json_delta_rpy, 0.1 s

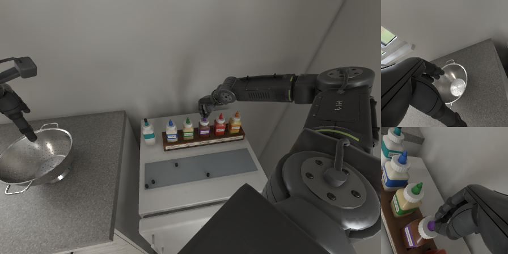R 487 -473 172, 0 1 -100, 100 -2 0, 6, tips 12 28 105, 20 45 105, 5 48 106, -9 36 47, -18 35 43. L 510 31 448, 0 0 -100, -100 0 0, 81, tips 13 10 103, 18 -89 104, 3 -90 105, -11 -90 102, -24 -88 86. Base. Head -42 47. Camera 113 -55 691, 51 -45 -73, -67 -75 0

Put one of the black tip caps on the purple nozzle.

{"right": {"position": {"x": -0.3, "y": 0.1, "z": 0.9}, "rotation": {"roll": 0.0, "pitch": 0.0, "yaw": -0.3}, "grip": 0.10, "thumb": {"thumb_x": -0.1, "thumb_y": -1.0, "thumb_z": 0.2}}}
